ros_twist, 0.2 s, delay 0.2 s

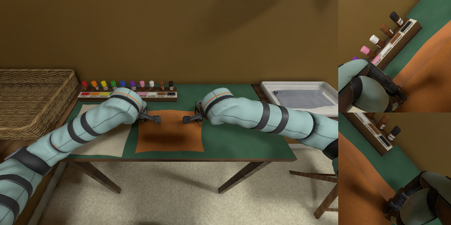R 538 -109 54, 0 0 -100, 100 0 0, 0, tips 10 34 102, 17 35 103, 4 46 103. L 539 97 53, 0 0 -100, -100 -1 0, 0, tips 9 -37 101, 17 -35 103, 4 -49 103. Base. Head 0 34. Camera 217 0 470, 65 0 -76, 0 -100 0

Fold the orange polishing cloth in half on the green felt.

right_twist: {linear: {x: -0.031, y: -0.001, z: 0.084}, angular: {x: 0.00, y: 0.00, z: 0.00}}
right_gripper: {position: 0.000}
right_thumb: {thumb_x: 0.000, thumb_y: 0.000, thumb_z: 0.000}
right_index: {index_x: 0.000, index_y: 0.000, index_z: 0.000}
right_middle: {middle_x: 0.000, middle_y: 0.000, middle_z: 0.000}
left_twist: {linear: {x: -0.037, y: 0.000, z: 0.083}, angular: {x: 0.00, y: 0.00, z: 0.00}}
left_gripper: {position: 0.000}
left_thumb: {thumb_x: 0.000, thumb_y: 0.000, thumb_z: 0.000}
left_index: {index_x: 0.000, index_y: 0.000, index_z: 0.000}
left_middle: {middle_x: 0.000, middle_y: 0.000, middle_z: 0.000}
cmd_vel: {linear: {x: 0.000, y: 0.000}, angular: {z: 0.00}}
head: {pan: 0.00, tilt: 0.00}
